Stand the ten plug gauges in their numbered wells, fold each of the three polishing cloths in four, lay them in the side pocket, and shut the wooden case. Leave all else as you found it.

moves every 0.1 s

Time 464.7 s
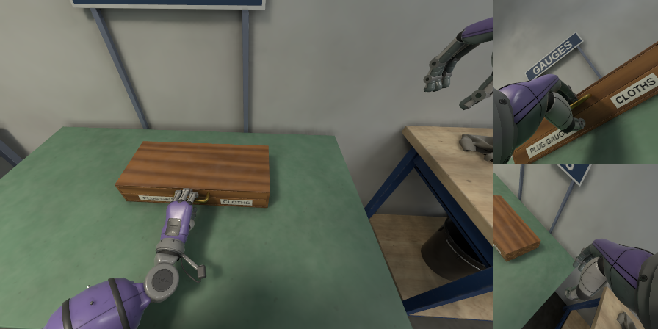C547 R583540329499600500472499596046t515516624i521578625m504578625r488577622e617501237 L457628330504557582498582443031t515476625i521430626m504430626r487430622e402593230 E503546

hold
L500499499
L500499498
L500498496
L499497495
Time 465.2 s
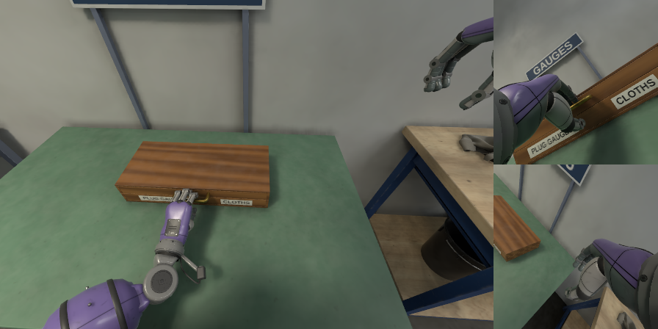C547 R583540329499600500472499596046t515516624i521578625m504578625r488577622e617501237 L457627329504557582498582443030t515476625i521431626m504430626r487430622e402593229 E503546

L499495493
L499494492
L499494491
L499493489
L499492488499501500500
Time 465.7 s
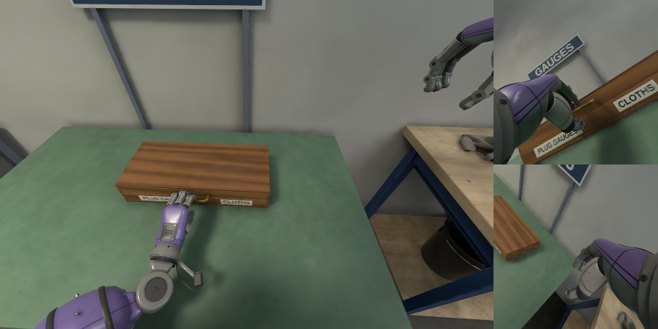C547 R583540329499600500472499596046t515516624i521578625m504578625r488577622e617501238 L456625325504557582498582443031t515476625i521430626m504430626r487430622e399591226 E503546

L497490487499502500500t500502500i500498500m500498500r500498500
L493489486498502501500t500508500i500493500m500493500r500492500
L489488485498502501500t500513500i500487500m500488500r500488500
L484489486498503500500t500513500i500488500m500488500r500488500
L480490487497503500500
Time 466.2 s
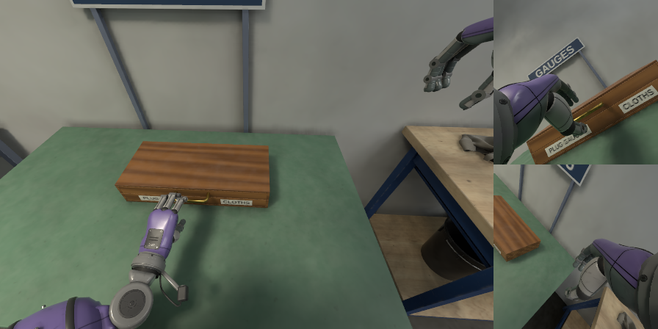C547 R583540330499600500472499596046t515516624i521578625m504578625r488577622e617501238 L452619317507560580495580440053t515487625i521419626m504419626r487419622e391582223 E503546

L477489488497503501500
L477489488497503501500t500501500
L477489489497503500500
L476489488497503500500
L477490489498503501500
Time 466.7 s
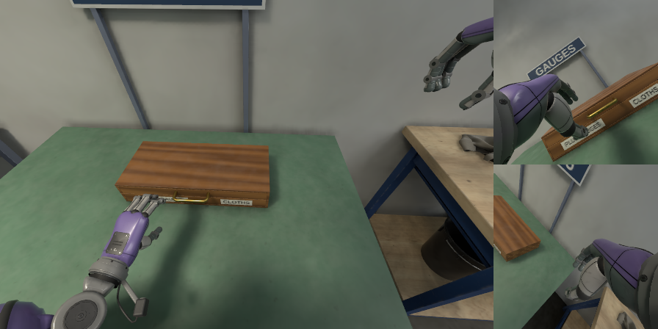C547 R583540330499600500472499596046t515516624i521578625m504578625r488577622e617501238 L440613310511565575491576436060t515491625i521416626m504416626r487416622e378562223 E503546

L478491489498503501500
L480491490497502501500
L481491491497502501500
L483492492498502500500
L485493492498502500500
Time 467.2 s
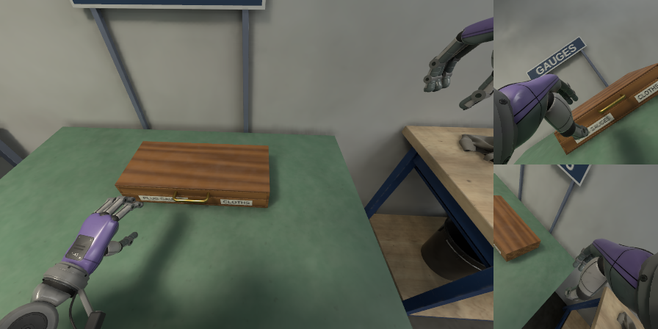C547 R583540330499600500472499596046t515516624i521578625m504578625r488577622e617501237 L429608304514568572487573433060t515491625i521416626m504416626r487416622e372541230 E503546

L487495494
L490496495499501501500
L492497496499501501500
L494497497
hold
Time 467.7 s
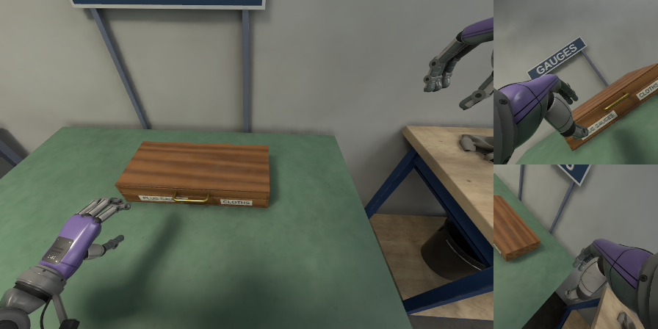C547 R583540330499600500472499596046t515516624i521578625m504578625r488577622e617501238 L424606301515570570485571432060t515491625i521416626m504416626r487416622e372530236 E503546

hold
hold
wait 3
L501500500
hold
hold
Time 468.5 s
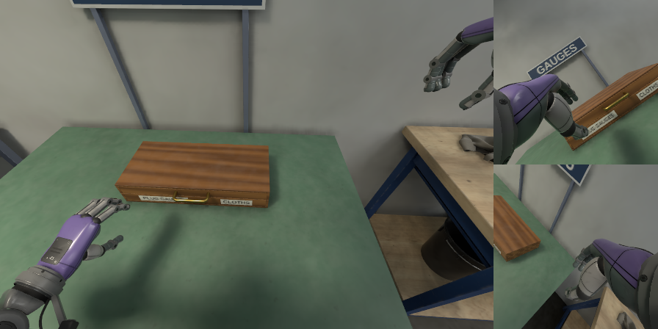C547 R583540330499600500472499596046t515516624i521578625m504578625r488577622e617501238 L424606301514570570485571432060t515491625i521416626m504416626r487416622e372530236 E503546

hold
hold
hold
hold
hold
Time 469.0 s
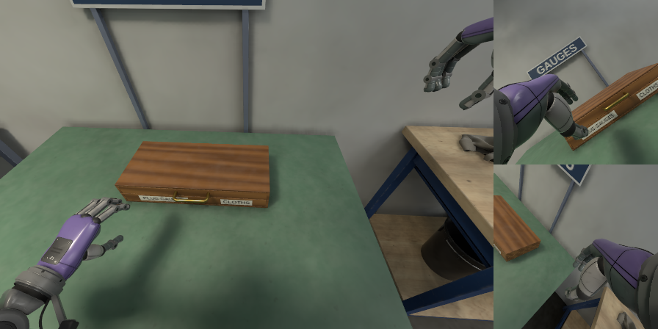C547 R583540330499600500472499596046t515516624i521578625m504578625r488577622e617501238 L424606301514570570485571432060t515491625i521416626m504416626r487416622e372530236 E503546

hold
hold
hold
hold
hold
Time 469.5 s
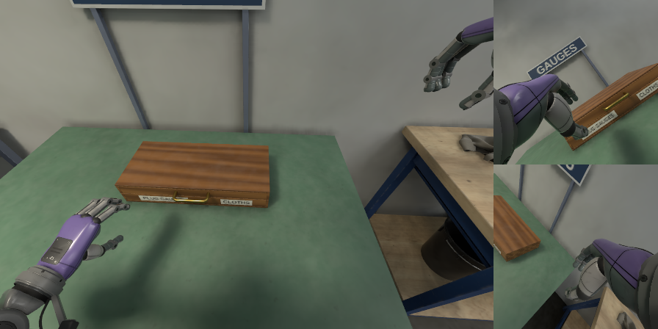C547 R583540330499600500472499596046t515516624i521578625m504578625r488577622e617501238 L424606301514570570485571432060t515491625i521416626m504416626r487416622e372530236 E503546

done
